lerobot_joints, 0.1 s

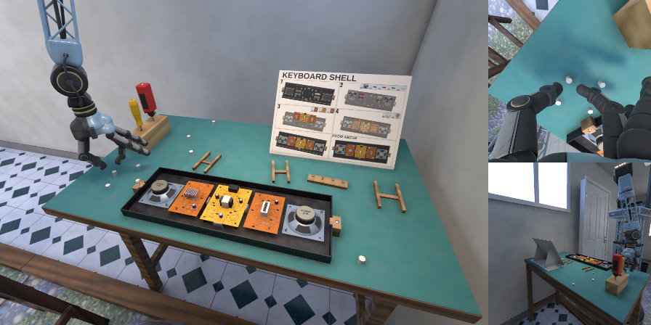R joints -27 75 13 112 63 -15 1, 432 318 59, 0 -1 -100, 84 -54 1, 25, tips 0 -25 176, 30 125 157, 0 23 178, -30 120 161. Torso joints 910. Base. Camera 87 -413 523, 69 41 -60, 48 -88 -4
{"j1.pos": -27.5, "j2.pos": 75.1, "j3.pos": 13.1, "j4.pos": 112.0, "j5.pos": 62.7, "j6.pos": -14.6, "j7.pos": 1.5, "grip.pos": 16, "thumb_x.pos": 0.0, "thumb_y.pos": -25.0, "thumb_z.pos": 176.0, "index_x.pos": 30.3, "index_y.pos": 124.7, "index_z.pos": 156.6, "middle_x.pos": 0.0, "middle_y.pos": 22.9, "middle_z.pos": 178.1, "ring_x.pos": -30.3, "ring_y.pos": 119.9, "ring_z.pos": 161.3, "t1.pos": 910.1, "forward.pos": 0.0, "left.pos": 0.0, "turn_left.pos": 0.0}

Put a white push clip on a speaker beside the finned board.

{"j1.pos": -27.1, "j2.pos": 77.0, "j3.pos": 13.7, "j4.pos": 110.5, "j5.pos": 61.6, "j6.pos": -15.3, "j7.pos": 2.0, "grip.pos": 16, "thumb_x.pos": 0.0, "thumb_y.pos": -25.1, "thumb_z.pos": 176.4, "index_x.pos": 30.3, "index_y.pos": 124.2, "index_z.pos": 156.3, "middle_x.pos": 0.0, "middle_y.pos": 23.3, "middle_z.pos": 178.4, "ring_x.pos": -30.3, "ring_y.pos": 123.0, "ring_z.pos": 158.2, "t1.pos": 910.3, "forward.pos": 0.0, "left.pos": 0.0, "turn_left.pos": 0.0}
